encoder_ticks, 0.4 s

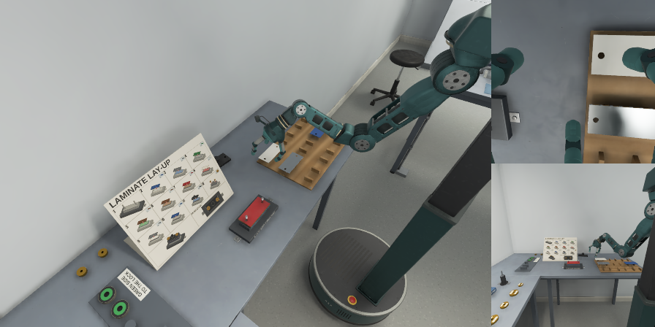R joints -29 23 92 29 -70 135, 515 309 110, 21 16 -96, -29 -93 -22, 102, tips 0 -59 152, 52 30 152, -51 30 152. Torso joints 811. Base. Camera -84 947 934, 52 -46 -72, -66 -75 -1
1715,2313,3090,2383,1255,3590,102,0,-59,152,52,30,152,-51,30,152,811,0,0,2048

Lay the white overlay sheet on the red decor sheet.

1813,2443,2816,2403,1188,3505,102,0,-59,152,52,30,152,-51,30,152,811,0,0,2048
